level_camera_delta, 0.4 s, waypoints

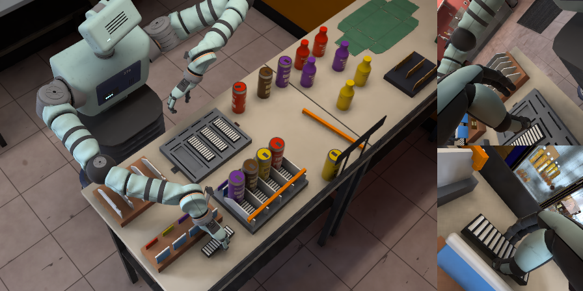R -1 1485 650, 0 100 0, 72 0 -69, 31, tips 13 17 104, 20 60 105, 5 60 105. L -130 1328 1079, 0 100 0, 73 0 68, 46, tips 13 -10 105, 20 -69 105, 6 -69 105. Base. Camera 1511, 0 82 57, 100 0 0

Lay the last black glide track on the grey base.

R494417518500471500485t500514497i499491498m500493498 L500500500500500500501t500501500m500499500 B500500500
